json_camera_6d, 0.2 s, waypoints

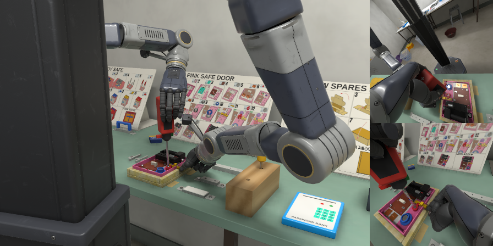R -5 140 997, -61 65 45, 39 -25 89, 0, tips 21 44 81, 17 48 124, 6 44 75, -10 40 66, -22 39 60. L -55 -24 959, -8 96 27, 6 -26 96, 33, tips 26 -23 124, 19 -74 126, 3 -68 125, -12 -61 118, -28 -84 110. Base. Camera 428, -1 -96 -27
{"right": {"position": [-0.005, 0.140, 0.997], "rotation": [-0.689, -0.718, 0.100, 0.388, -0.249, 0.887], "gripper": 0.000, "thumb": [0.021, 0.044, 0.081], "index": [0.017, 0.048, 0.124], "middle": [0.006, 0.044, 0.075], "ring": [-0.010, 0.040, 0.066], "little": [-0.022, 0.039, 0.060]}, "left": {"position": [-0.055, -0.024, 0.959], "rotation": [-0.995, -0.094, 0.031, 0.055, -0.263, 0.963], "gripper": 0.033, "thumb": [0.026, -0.023, 0.124], "index": [0.019, -0.074, 0.126], "middle": [0.003, -0.068, 0.125], "ring": [-0.012, -0.061, 0.118], "little": [-0.028, -0.084, 0.110]}, "base": [0.000, 0.000, 0.000]}

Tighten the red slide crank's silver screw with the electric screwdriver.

{"right": {"position": [-0.006, 0.140, 0.997], "rotation": [-0.690, -0.717, 0.100, 0.388, -0.249, 0.887], "gripper": 0.000, "thumb": [0.021, 0.044, 0.081], "index": [0.017, 0.048, 0.125], "middle": [0.006, 0.044, 0.074], "ring": [-0.010, 0.040, 0.066], "little": [-0.023, 0.039, 0.061]}, "left": {"position": [-0.057, -0.025, 0.959], "rotation": [-0.996, -0.086, 0.001, 0.025, -0.270, 0.962], "gripper": 0.018, "thumb": [0.011, -0.063, 0.107], "index": [0.021, -0.045, 0.117], "middle": [0.004, -0.061, 0.123], "ring": [-0.012, -0.057, 0.116], "little": [-0.028, -0.084, 0.110]}, "base": [0.000, 0.000, 0.000]}
